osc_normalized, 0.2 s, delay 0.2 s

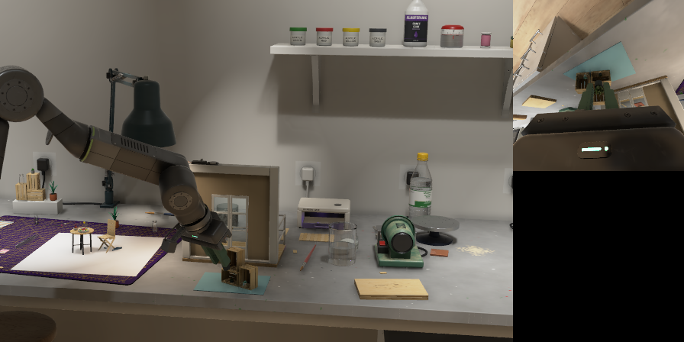R 424 -479 74, 53 -24 -81, 41 91 0, 18. Base. Camera -1122 -943 624, 95 23 -21, 24 -97 1

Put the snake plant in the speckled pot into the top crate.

[0.054, -0.024, -0.005, 0.000, 0.000, 0.000, 0.69, 0.000, 0.000, 0.000]
